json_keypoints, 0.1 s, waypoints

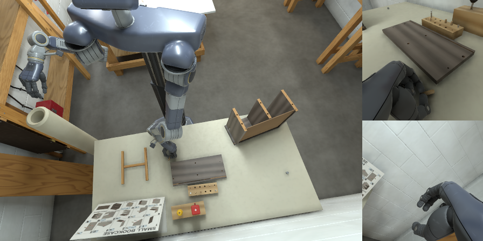R 298 -412 1334, 52 -1 -86, 82 27 50, 30, tips 15 24 124, 23 69 125, 6 69 126, -10 40 66, -21 39 59. L 307 155 779, 52 6 -85, 11 -99 0, 0, tips 18 -36 106, 19 -54 108, 6 -43 68, -10 -41 60, -21 -40 55. Base. Camera 507 409 2031, -35 -20 -91, -32 94 -8
{"right": {"points": [235.5, -411.8, 1436.3, 277.0, -419.1, 1321.3, 318.0, -405.6, 1345.9], "thumb": [15.1, 24.5, 124.4], "index": [23.4, 69.2, 125.4], "middle": [6.2, 69.1, 125.5], "ring": [-9.9, 39.8, 65.7], "little": [-21.3, 38.8, 59.5]}, "left": {"points": [244.2, 148.3, 880.8, 308.3, 145.5, 778.9, 306.0, 165.4, 778.9], "thumb": [17.7, -35.5, 106.2], "index": [18.9, -53.8, 107.6], "middle": [6.4, -43.4, 68.3], "ring": [-10.2, -41.1, 60.1], "little": [-21.5, -40.4, 54.8]}, "base": [0.0, 0.0, 0.000]}

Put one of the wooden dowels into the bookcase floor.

{"right": {"points": [235.8, -411.9, 1436.9, 277.7, -418.9, 1321.9, 318.9, -405.2, 1347.0], "thumb": [15.1, 24.6, 124.4], "middle": [6.2, 69.2, 125.5], "ring": [-9.9, 39.9, 65.8], "little": [-21.1, 39.0, 58.6]}, "left": {"points": [244.9, 148.2, 886.9, 308.9, 145.6, 785.0, 306.7, 165.5, 785.1], "thumb": [17.8, -37.0, 105.8], "index": [19.3, -51.4, 106.5], "middle": [6.3, -43.3, 68.6], "ring": [-10.5, -41.4, 59.8], "little": [-21.1, -39.8, 55.1]}, "base": [0.5, -0.3, 0.000]}
